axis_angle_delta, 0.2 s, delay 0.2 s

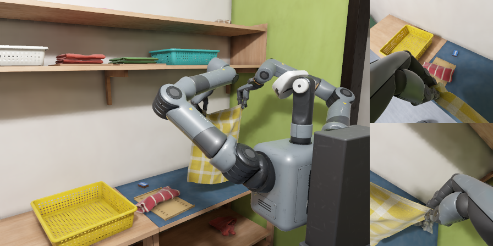R 558 -159 472, 18 1 -98, 98 9 18, 0, tips 15 42 124, 24 52 125, 6 51 126, -13 48 121. L 512 100 466, 24 -37 -90, -34 -90 28, 0, tips 17 -39 125, 24 -51 125, 6 -50 126, -13 -47 121. Base. Camera -530 694 663, 88 -43 -20, -44 -90 -2

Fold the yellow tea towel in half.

right position: -3.3 -2.3 -2.2; rotation: 0.30 0.45 -0.84 0.4; thumb: 0.4 1.9 -0.7; index: -0.1 -1.2 -0.4; middle: 0.0 -0.6 -0.3; ring: -0.1 0.0 0.0
left position: -3.2 -2.3 -2.1; rotation: 0.59 0.73 -0.36 0.2; thumb: 0.2 -2.1 -0.8; index: -0.1 1.2 -0.5; middle: 0.0 0.7 -0.4; ring: -0.1 0.0 0.0
base: 0.0 0.0 0.0
